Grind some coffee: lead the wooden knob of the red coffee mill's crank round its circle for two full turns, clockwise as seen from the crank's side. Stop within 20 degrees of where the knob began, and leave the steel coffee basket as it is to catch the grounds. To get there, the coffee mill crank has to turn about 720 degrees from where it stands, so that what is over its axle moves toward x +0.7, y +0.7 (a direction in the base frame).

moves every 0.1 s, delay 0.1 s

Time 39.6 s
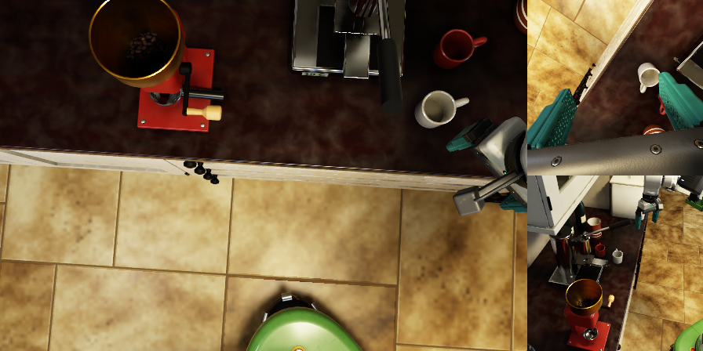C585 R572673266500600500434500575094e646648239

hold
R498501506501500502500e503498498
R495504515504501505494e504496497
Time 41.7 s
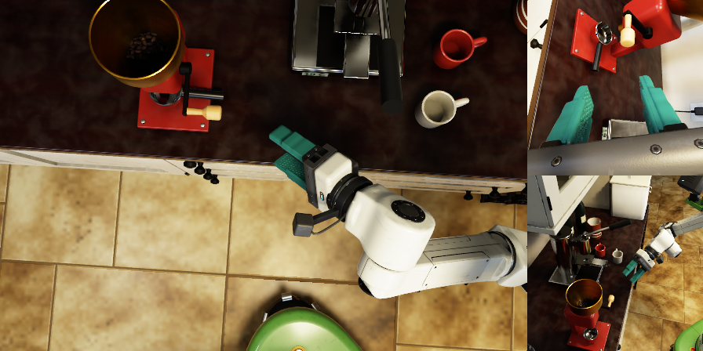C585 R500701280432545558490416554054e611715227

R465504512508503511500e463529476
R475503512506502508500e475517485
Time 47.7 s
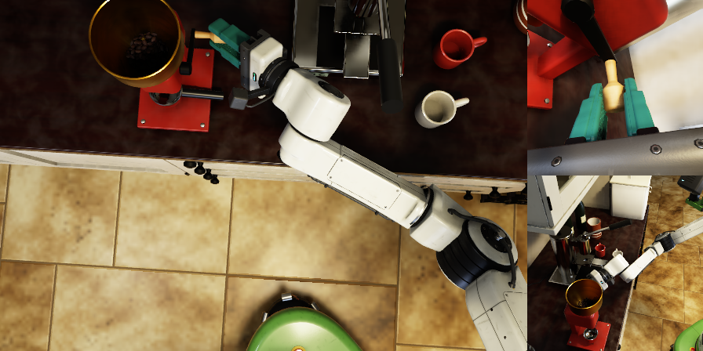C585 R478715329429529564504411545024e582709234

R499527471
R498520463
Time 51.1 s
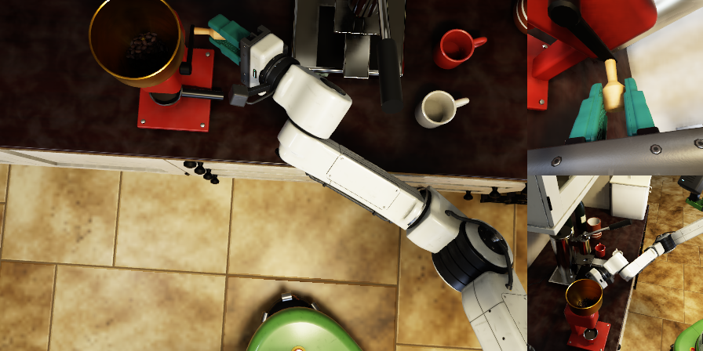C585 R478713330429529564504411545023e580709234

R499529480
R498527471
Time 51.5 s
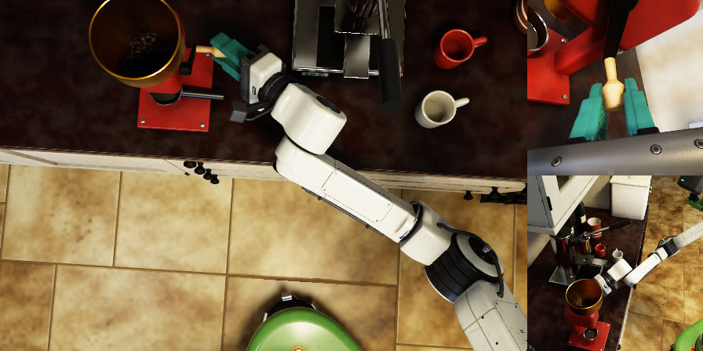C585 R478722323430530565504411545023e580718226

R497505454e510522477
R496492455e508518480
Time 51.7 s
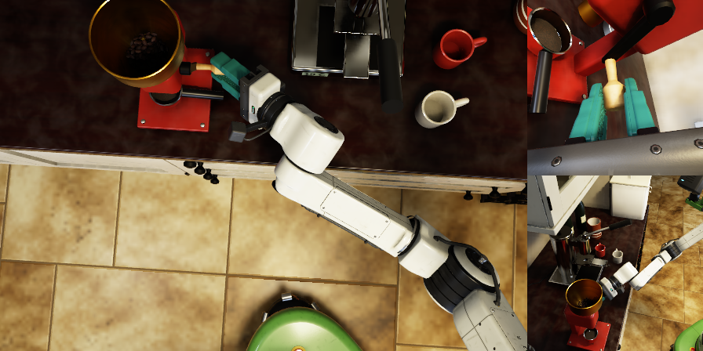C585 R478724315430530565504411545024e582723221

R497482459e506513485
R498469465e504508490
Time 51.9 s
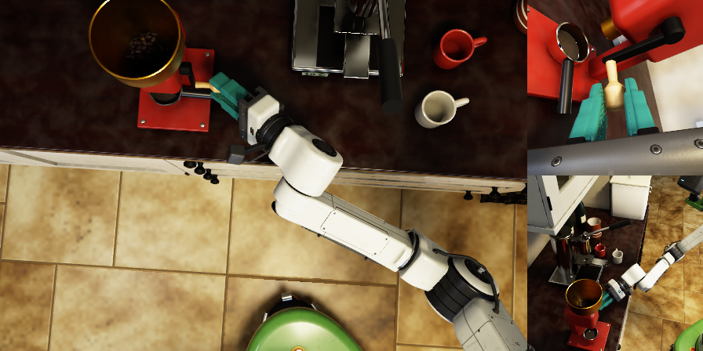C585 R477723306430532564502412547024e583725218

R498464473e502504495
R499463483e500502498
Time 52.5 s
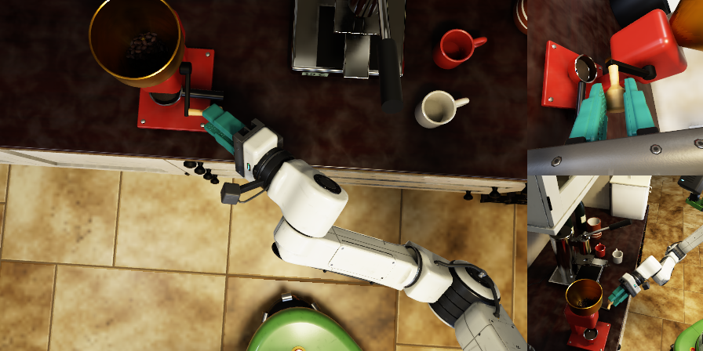C585 R476708293429534562501413549023e584725218

hold
hold
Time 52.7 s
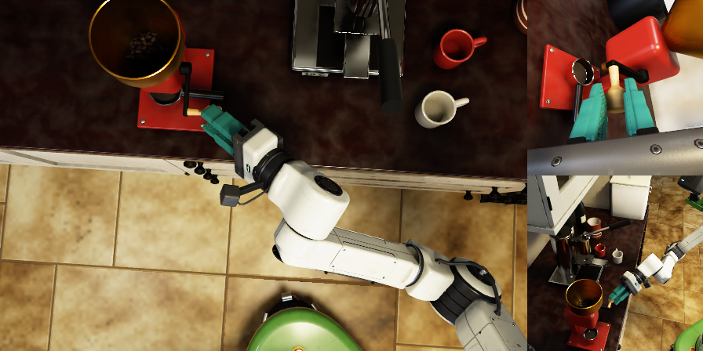C585 R476705292429533562502412548023e583724219

R500495508
R500497500500500500500
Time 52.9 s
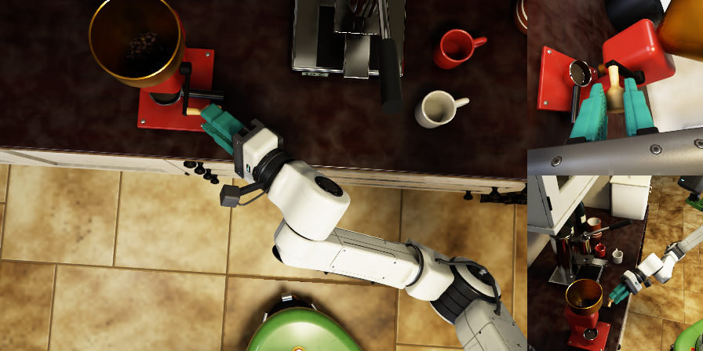C585 R476705292429533562502412548023e583724219

hold
hold
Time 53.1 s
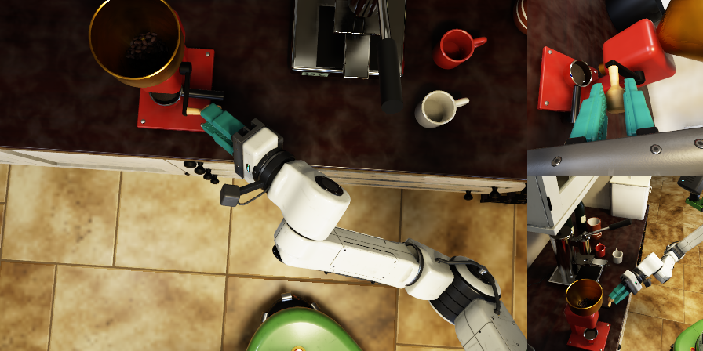C585 R476705292429534562502413549023e583724219

R500498500
R501497499500500500500
hold
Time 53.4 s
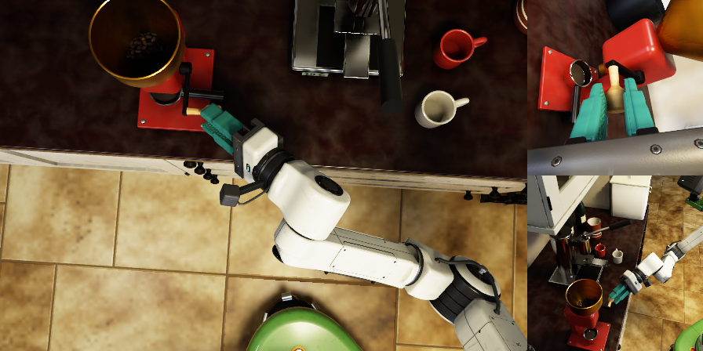C585 R476705292429534562502413549023e583724219

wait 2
R500497499501500500529
R500500499
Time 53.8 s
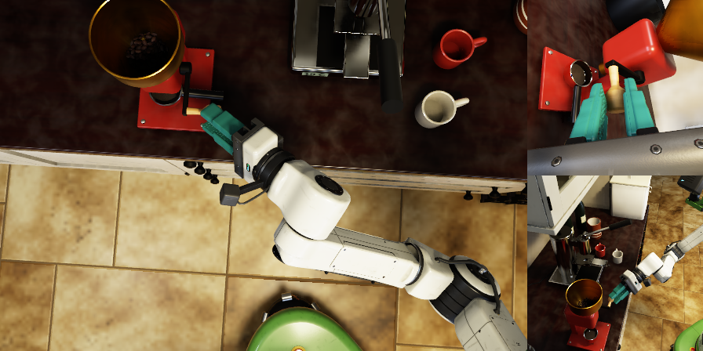C585 R476705292429534562502413550023e583724219

hold
hold
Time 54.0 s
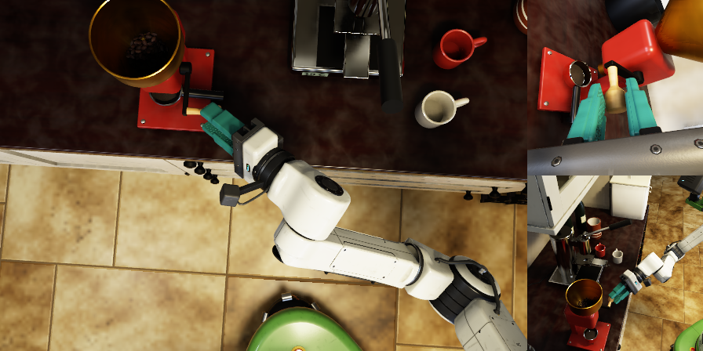C585 R476704292429533562502413549035e583724219

R500502500
hold
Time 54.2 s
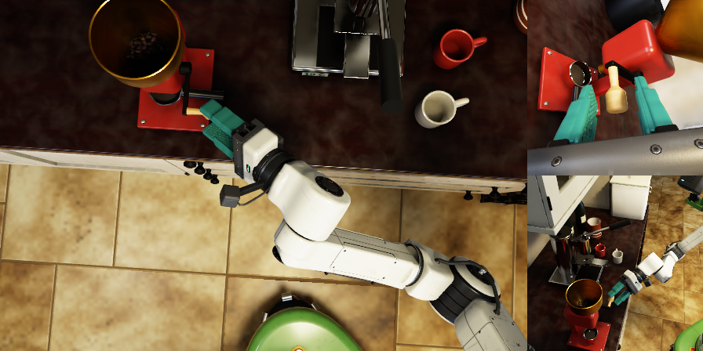C585 R476705292429533562502413549052e583724219

hold
R504498497503500501500
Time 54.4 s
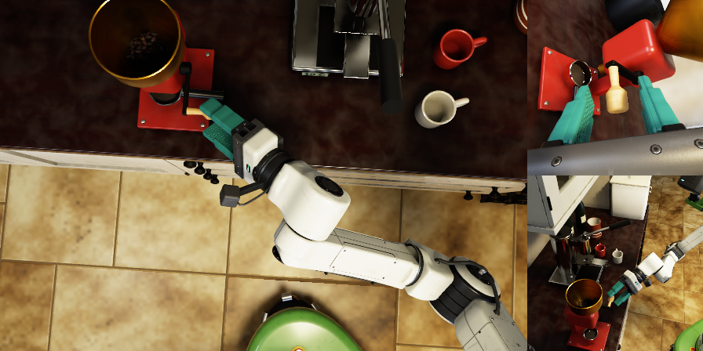C585 R476705292429533562502413549052e583724219

R511495491504501501506
R521491482
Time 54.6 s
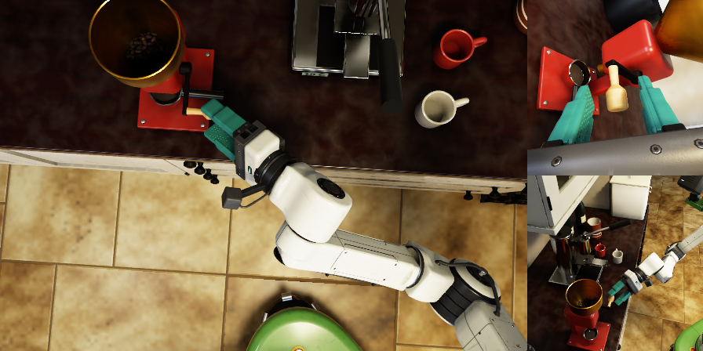C585 R478704290429531563503411546052e584726216

R529488474500500500509
R531487472e516514481
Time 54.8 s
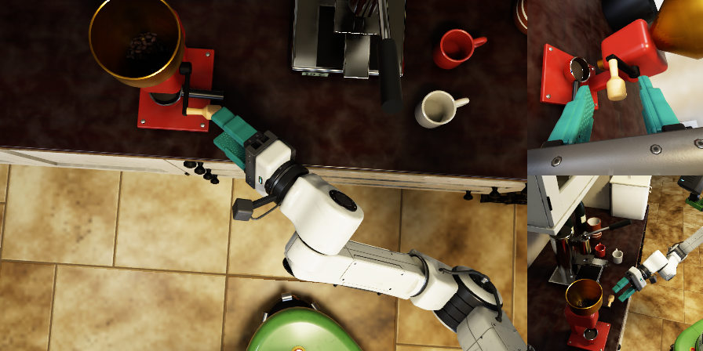C585 R484701285429530564503411546052e587730212

R527488476500500500500e513511484
R517492485
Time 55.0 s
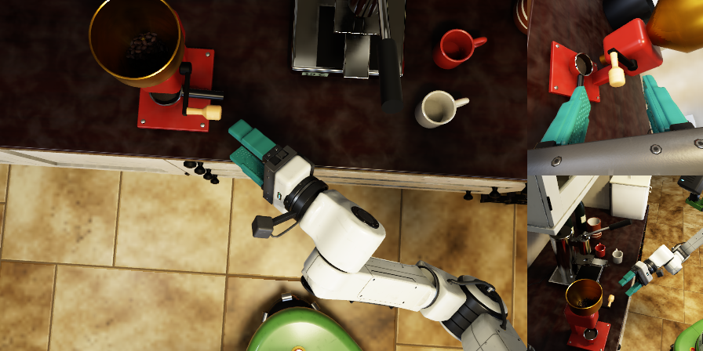C585 R490699280429530564503411546061e590732208

R507497493
hold
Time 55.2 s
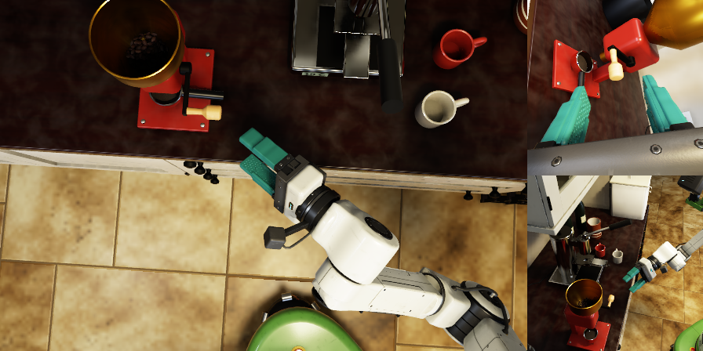C585 R492698278429530564503411546061e591733207

hold
hold
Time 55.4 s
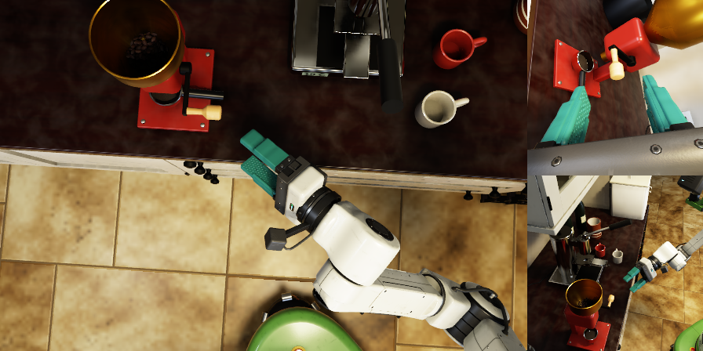C585 R492698278429530564503411546061e591733207

R500499500
hold
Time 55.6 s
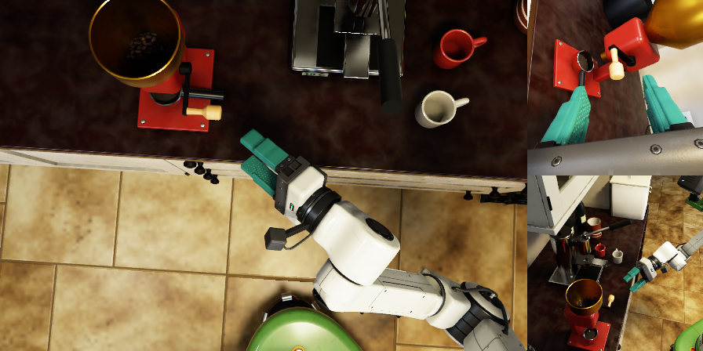C585 R492698278429530564503411546061e591733207

hold
hold
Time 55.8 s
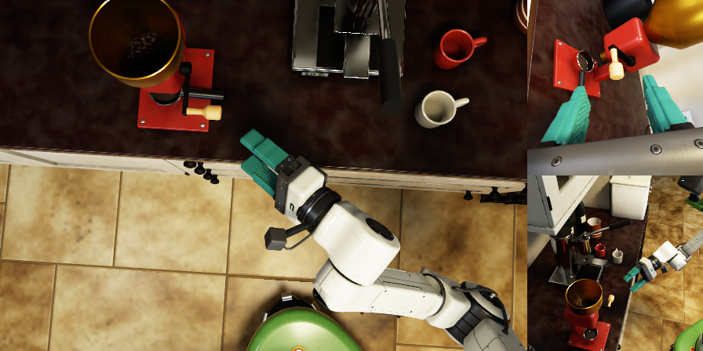C585 R492698278429530564503411546061e591733207

hold
hold
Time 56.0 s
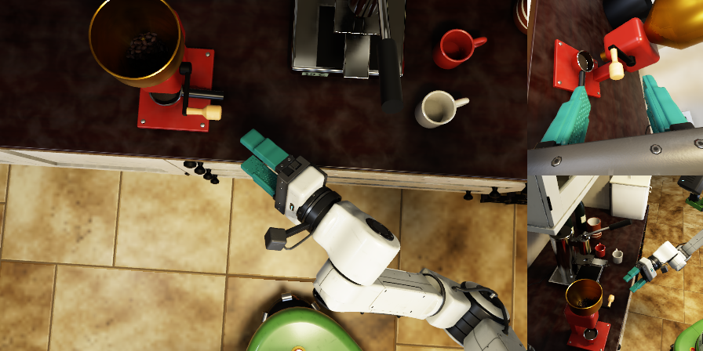C585 R492698278429530564503411546061e591733207

done
